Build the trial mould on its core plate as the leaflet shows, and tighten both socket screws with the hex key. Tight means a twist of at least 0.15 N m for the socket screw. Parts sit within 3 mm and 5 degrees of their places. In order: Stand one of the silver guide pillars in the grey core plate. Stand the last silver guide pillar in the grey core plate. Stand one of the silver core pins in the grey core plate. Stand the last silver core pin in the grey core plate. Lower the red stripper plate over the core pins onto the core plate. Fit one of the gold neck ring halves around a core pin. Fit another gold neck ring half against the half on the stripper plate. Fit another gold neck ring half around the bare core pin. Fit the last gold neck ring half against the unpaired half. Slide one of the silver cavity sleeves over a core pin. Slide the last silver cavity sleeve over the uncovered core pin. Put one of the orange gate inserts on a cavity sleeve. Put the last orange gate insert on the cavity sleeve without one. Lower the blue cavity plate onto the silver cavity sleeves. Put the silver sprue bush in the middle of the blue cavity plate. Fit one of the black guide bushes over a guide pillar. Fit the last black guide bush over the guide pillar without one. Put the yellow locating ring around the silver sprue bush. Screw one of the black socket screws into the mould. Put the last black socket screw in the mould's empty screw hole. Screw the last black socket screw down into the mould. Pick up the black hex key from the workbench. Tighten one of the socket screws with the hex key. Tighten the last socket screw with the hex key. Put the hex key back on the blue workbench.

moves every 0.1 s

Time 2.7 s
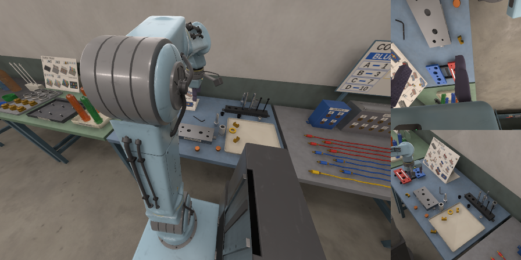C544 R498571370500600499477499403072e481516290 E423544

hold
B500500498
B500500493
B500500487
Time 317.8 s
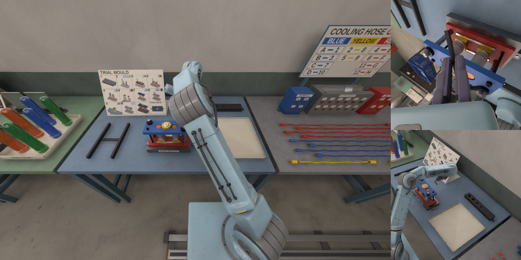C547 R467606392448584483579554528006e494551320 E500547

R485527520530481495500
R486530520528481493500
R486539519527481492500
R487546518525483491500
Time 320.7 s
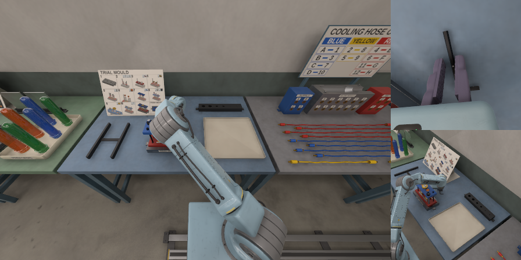C547 R457652407468592521555501583016e478571322 E500547

R502484502499500499500
R501469500499500498512
R501457499497500495500
R501453499494500491524e501494496
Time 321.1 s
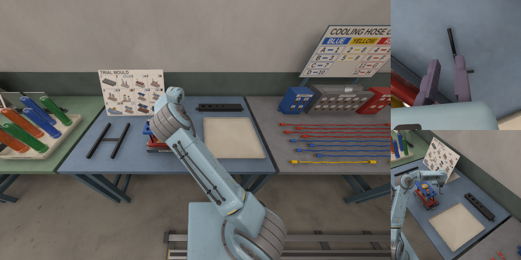C547 R458637407473595517555501583030e479567320 E500547

R501456499494500491500
R501465499495500492500
R502479500
R501493500499500498500
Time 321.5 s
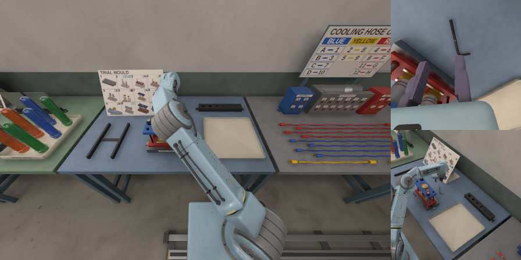C547 R458624407482598512556500583040e481565320 E500547

hold
hold
hold
hold
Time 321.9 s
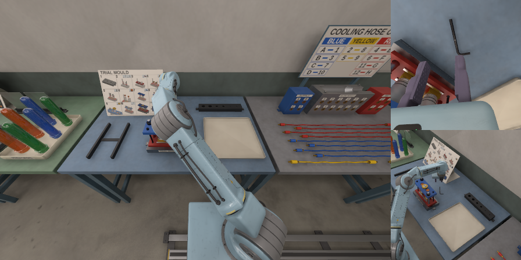C547 R458624407482598511555500583040e481566320 E500547

hold
hold
hold
hold
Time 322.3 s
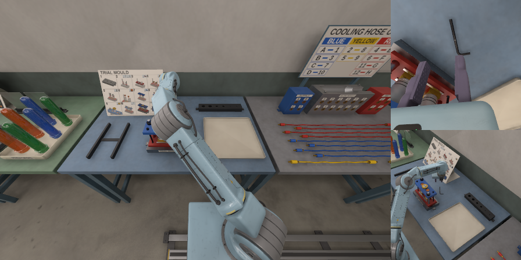C547 R458624407482598511555500583040e481566320 E500547

done
